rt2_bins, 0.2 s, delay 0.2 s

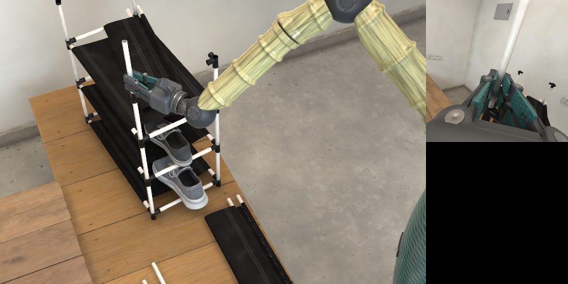R 1010 -186 681, 98 -19 1, -19 -98 1, 13. Camera 288 923 1872, 26 -61 -75, -93 -37 -2

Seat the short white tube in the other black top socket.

0 128 128 130 128 128 124 255
